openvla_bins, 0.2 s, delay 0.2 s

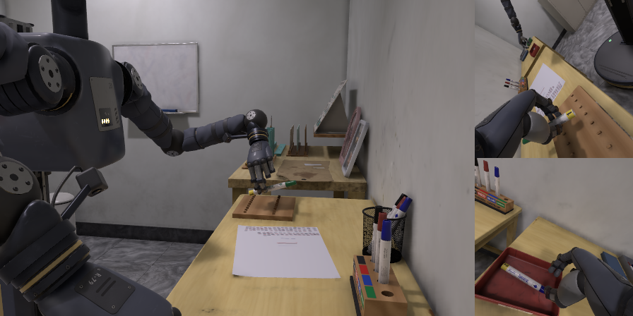R -82 215 375, 8 94 34, 96 3 -29, 25, tips 15 27 124, 23 67 125, 6 67 125, -10 41 63, -22 39 57. L 75 88 1174, 28 96 8, 24 -15 96, 10, tips 15 -34 125, 25 -58 126, 6 -60 125, -10 -42 56, -22 -41 51. Base. Camera 354, 0 -99 -16

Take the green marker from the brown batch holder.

150 110 158 101 115 111 76 128 128 128 128 128 128 128 128 128 128 128 128 127 128 128 127 133 92 121 136 106 0 128 128 128 128 128 128 128 128 128 128 128 128 128 128 128 128 128 128
